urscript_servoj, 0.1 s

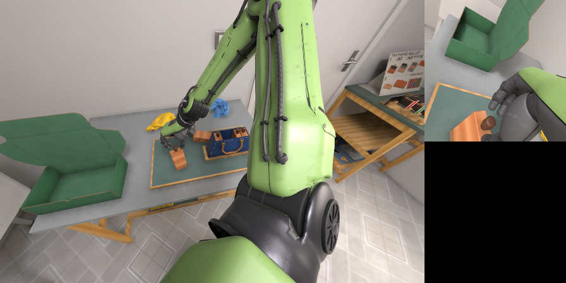R joints -36 137 125 -7 113, 462 -238 167, 0 -1 -100, 84 54 0, 36, tips 15 21 124, 24 72 125, 6 72 125, -10 40 66. Torso joints 665. Base. Head -49 49. Camera 101 -59 618, 44 -50 -75, -75 -66 0
servoj([-0.6317, 2.3973, 2.1814, -0.1182, 1.9766])
rq_move(160)
set_thumb([0.015, 0.021, 0.124])
set_index([0.024, 0.072, 0.125])
set_middle([0.006, 0.072, 0.125])
set_ring([-0.010, 0.040, 0.066])
set_torso([0.665])
set_base([0.000, 0.000, 0.0000])
set_head([-0.8501, 0.8505])

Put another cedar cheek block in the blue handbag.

servoj([-0.6142, 2.3994, 2.1832, -0.1069, 1.9830])
set_thumb([0.015, 0.022, 0.124])
set_ring([-0.010, 0.041, 0.066])
set_torso([0.650])
set_base([0.000, 0.000, 0.0001])
